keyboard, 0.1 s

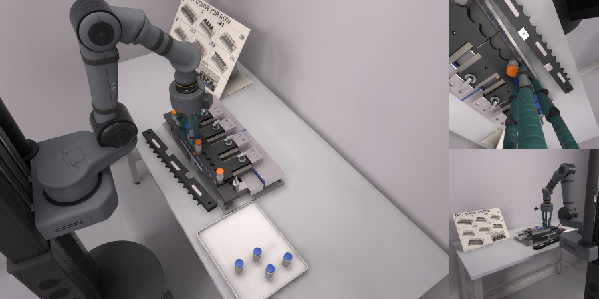R -96 805 764, 0 100 0, -75 0 -66, 33. Base. Camera 1746, 1 75 66, 100 -1 0

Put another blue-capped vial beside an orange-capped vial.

> d5 r12 s8
